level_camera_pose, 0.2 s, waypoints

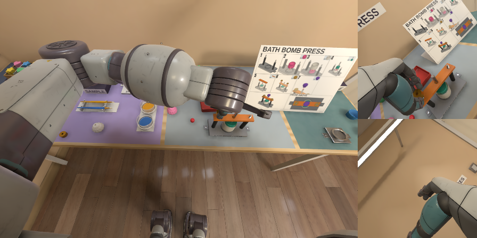R 465 -64 301, -73 -5 68, 68 -20 71, 119, tips 21 -14 152, 30 130 154, 6 130 155. L 167 439 303, 0 100 0, -37 0 -93, 19, tips 22 -38 153, 34 -77 154, 8 -79 154. Base. Head 4 59. Camera 590, 0 85 52, 100 0 0
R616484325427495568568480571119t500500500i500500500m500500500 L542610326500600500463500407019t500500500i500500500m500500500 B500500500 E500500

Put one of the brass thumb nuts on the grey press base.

R616484325427496569568481571119 L542610326500600500463500407005t500489498i499505498m500506498
